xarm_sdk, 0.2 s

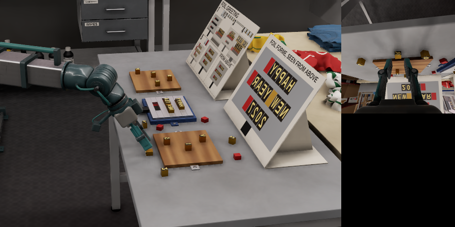R 731 -294 44, 52 -4 -85, 7 100 0, 30. Base. Camera 482 -1742 808, 20 89 -42, 98 -21 2
arm.set_servo_cartesian([731.0, -294.0, 43.6, 180.0, 31.4, 175.9])
arm.set_gripper_position(267)
base.move(0.0, 0.0, 0.0)

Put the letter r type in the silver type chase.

arm.set_servo_cartesian([731.0, -293.0, 33.6, 180.0, 31.4, 174.9])
base.move(0.0, 0.1, 0.0)
